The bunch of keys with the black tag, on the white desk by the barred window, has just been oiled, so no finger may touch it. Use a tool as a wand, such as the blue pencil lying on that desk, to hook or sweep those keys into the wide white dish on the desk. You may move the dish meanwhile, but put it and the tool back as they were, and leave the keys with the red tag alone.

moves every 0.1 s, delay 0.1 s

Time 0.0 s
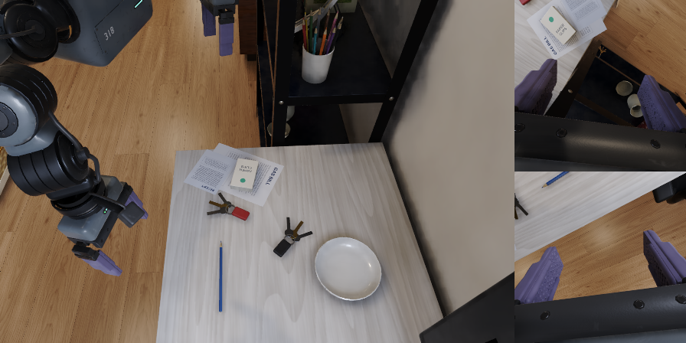C553 R446636316516599499477503403094e363555323 L478619432494599485458511590094e477519515

hold
B496497498
B486490492
B473481486
B463474480
B458471478
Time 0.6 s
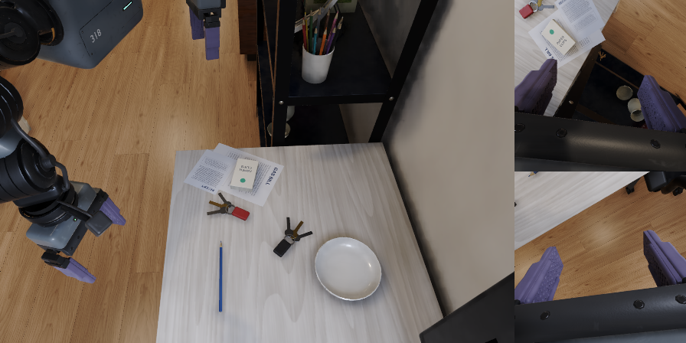C553 R433636311516599498474503404094e353555321 L468619427494599486460511591094e471519511

B459471479
B466476482
B477484488
hold
hold
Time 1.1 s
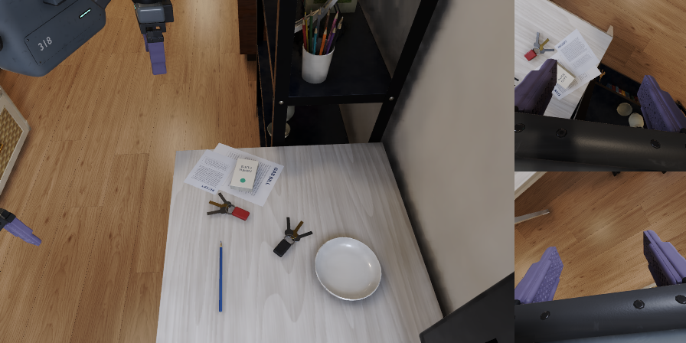C553 R402636303515599497468503405094e321555319 L444619416493599486466511594094e452519499

hold
hold
hold
hold
R504505500498502498460 L503506492498499500460
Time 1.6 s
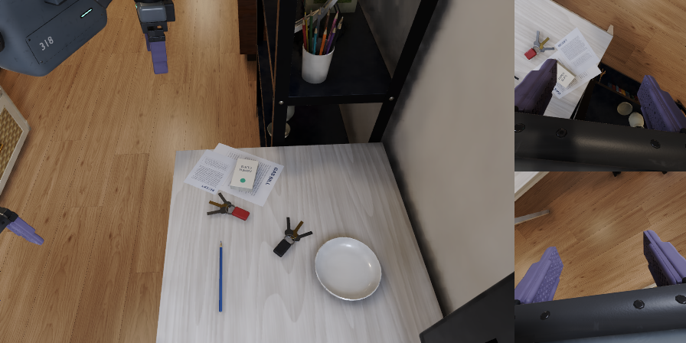C553 R403636304516599498468503405094e321555319 L446619417493599486466511593094e452519499

R508511501496505496460 L507512483495498500460
R510514501495506494460 L511519474493496500460
R510516501495507493500 L514524467491494499500
R511516501495507493500 L515529462489492500500
R511516501495507493500 L516530459488491501463
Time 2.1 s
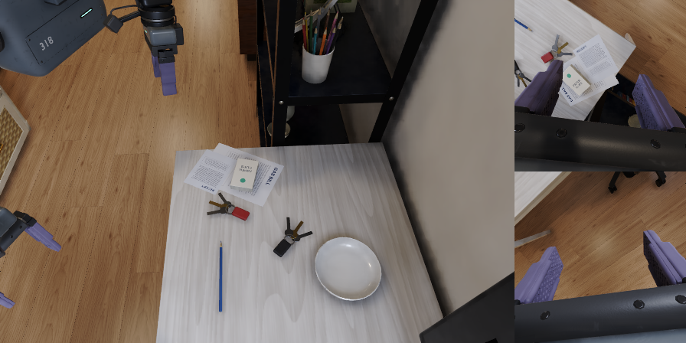C553 R408644304525596487457499410094e320560317 L452630402495596472458523588067e461526489

R511515501495506492500 L518530459488489502500
R511515501495506492463 L517529459488488503500e519528476
R511515501496507493500 L516528461488487503500
R511515501496507492500 L516527462489486504500
R510516501496506492500 L515526464489486506500
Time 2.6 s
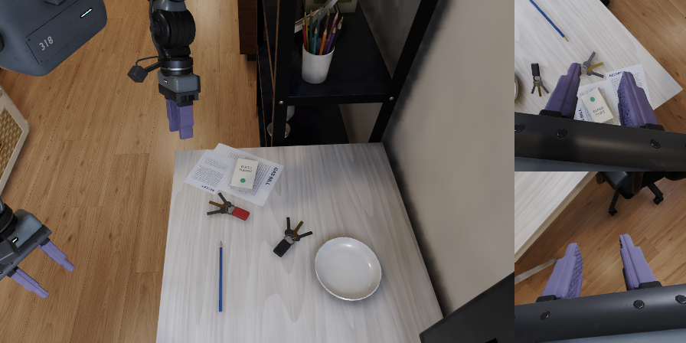C553 R414652305535591476447498415045e320564315 L460644382498589454440536572044e469539478

R510516502496506492500 L514524466489486507500
R511515502496506492500 L514523468490486507500
R511515501496506492500 L513522469491486507500
R511515501496506491500 L512521471491487508500
R511515502496505491500 L511520472491487509500
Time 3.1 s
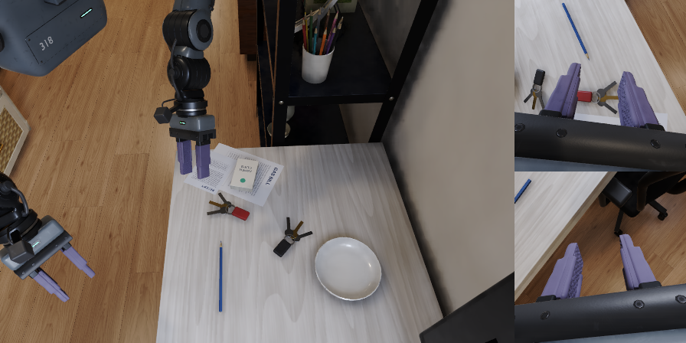C553 R421661305546581464436502423045e323572312 L468658362501578437418536544044e478562468

R511515502496505491500 L511519473491487510500
R511515501497505491500 L511518474492487510500
R511515501497505491500 L511518475492488510500
R511514501497505491500 L510517476492488511500
R510514502497505491500 L510516477492488512500
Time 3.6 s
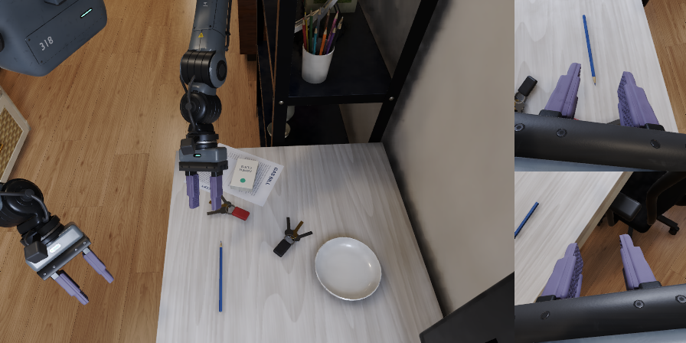C553 R426669306553572455430507429045e325579309 L473668349502569428406525521044e481577464

R509513502497504491500 L510516477492488512500
R507510501498503493500 L509516478493489511500
R505507500499503495500 L508514479493490511500
L508511483494491510500
R501501501 L506509488496494507500
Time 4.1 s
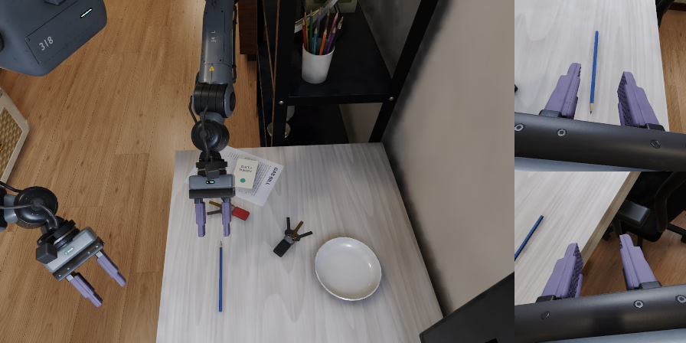C553 R430674306558563449426514434045e328589308 L478676337504560420400505499044e479596460

L502504493497497504500
hold
hold
hold
L501506496500500499479
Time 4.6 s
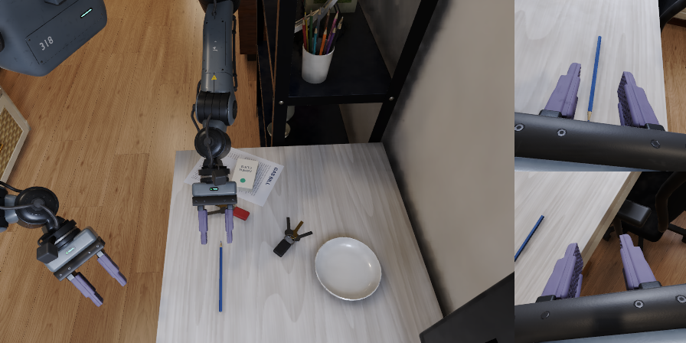C553 R430674307559563449427514434045e328589308 L479678335504557418400500494044e478601459

L502513491
L501519485
L501522483
L501521486
L501518490500500500500
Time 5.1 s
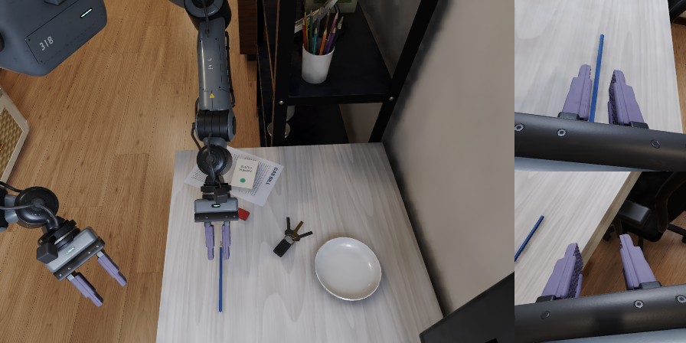C553 R430674307558563449427514434045e328589308 L480687329504557418400500495023e472608452

L501515494
L501512496
L501507498e495509499
hold
hold
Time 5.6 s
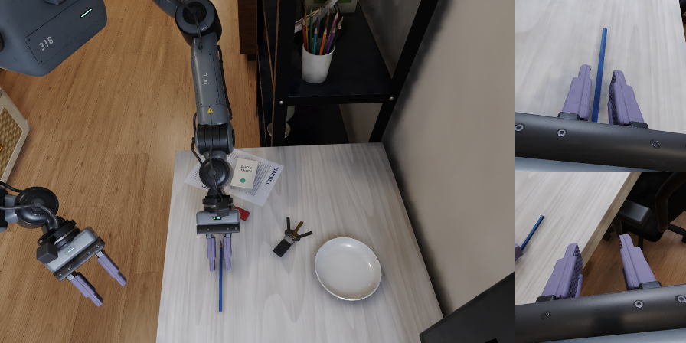C553 R430674307559563449427514434045e328589308 L480693326504557418400500495023e466615448

hold
L499501500
L500502500
L500504500
L500504500
L500504500
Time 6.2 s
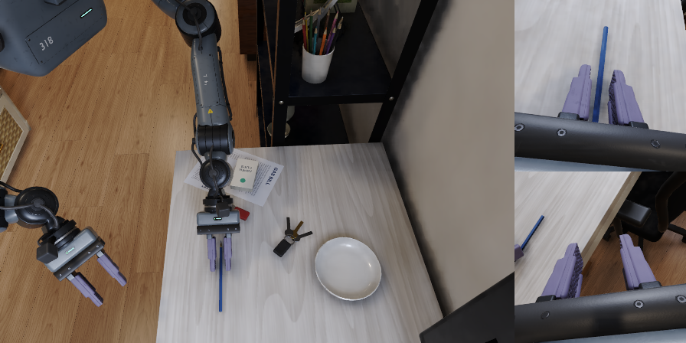C553 R430674307559563449427514433045e328589308 L480694326504557418400500495023e466617448

L500503500
L500504500
L500505500
L500500500
hold
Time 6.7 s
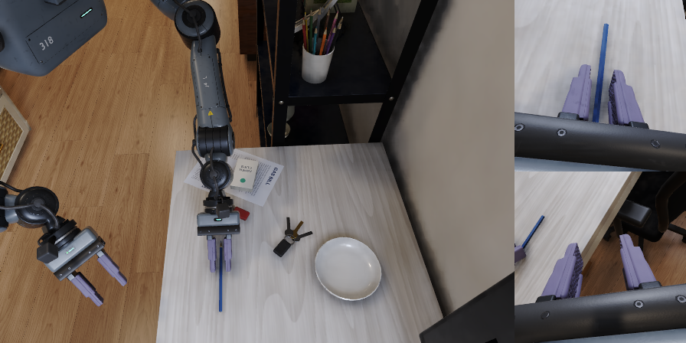C553 R430674307559563449427514433045e328589308 L480695326504557418400500495024e465617448

hold
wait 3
L500500500500500500476
hold
hold
hold
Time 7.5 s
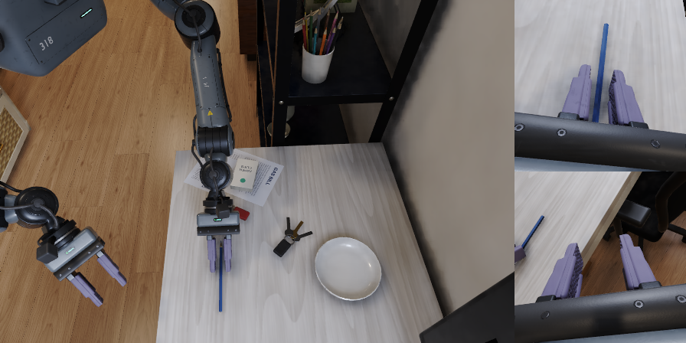C553 R430674307559563449427514433045e328589308 L480695326504557418400500495020e465617448

hold
L501500500
hold
hold
L500490500
L499480501
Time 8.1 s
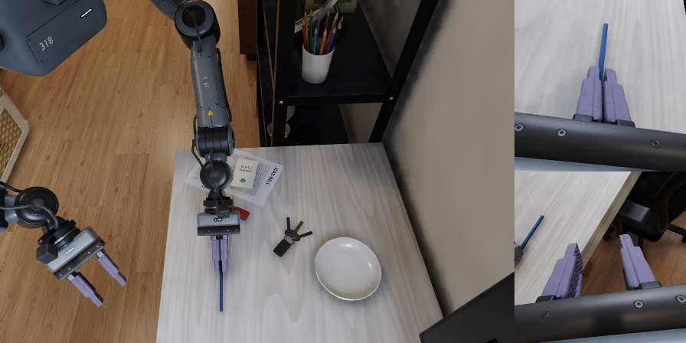C553 R430674307559563449427514433045e328589308 L480695326504557418400500495006e465617448

L496473504500497504500
L491473509500494508500
L486480512500491511500
L485489513500489513500
L483494513499489513500
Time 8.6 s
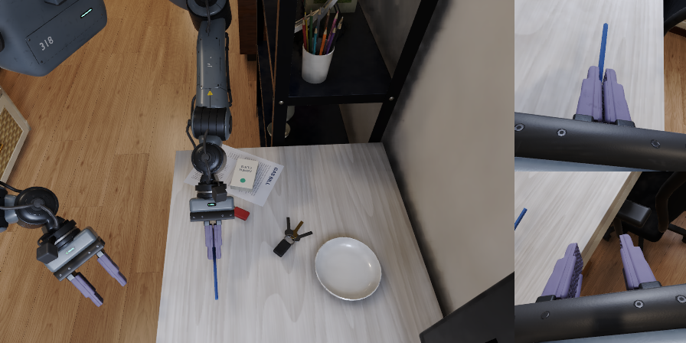C553 R430674307559563449427514433045e328589308 L476682330506558419402487484006e475609456

L483494514499489513500
L484494514499489514500
L485494513499489514500
L485493513499489513500
R501500500500500500495 L484492513499489513500
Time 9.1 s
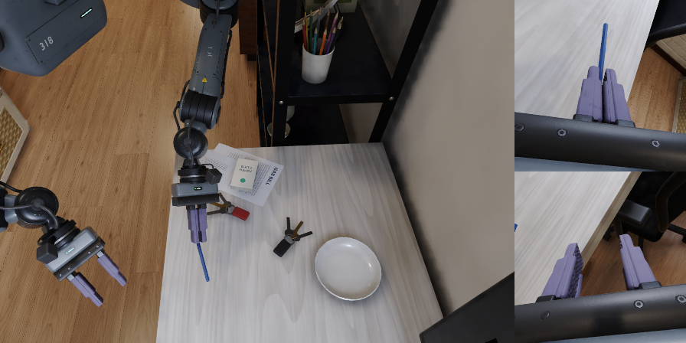C553 R430674307559563449427514433045e328589308 L467678338508558419414463464006e478613465

R509500501 L485492512499489513500
R519499502500500499500 L486493512499489513500
R531499502 L486492512499489513500e501507508
R539500503500501499500 L486492512499489513500
R546499504501501498500 L486492511499489513500
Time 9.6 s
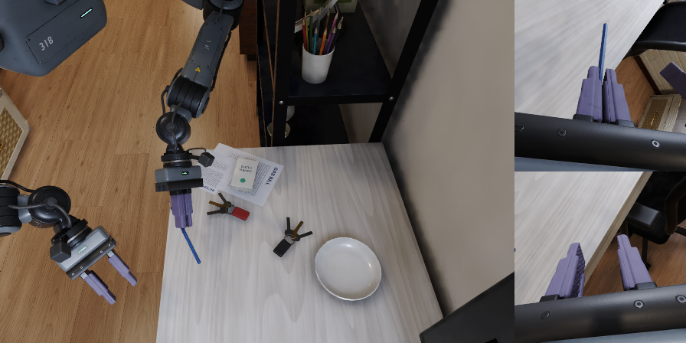C553 R440674307559562449427515433040e333602307 L459674345511559420436443449006e479617471

R549499505501501498500 L487492511499488514500
R550498504500501498500 L487491511498488513500
R550499505500501498500 L487491511498489513500
R549499505 L488491511498489513500
R550499505501500498500 L489491510498489513500
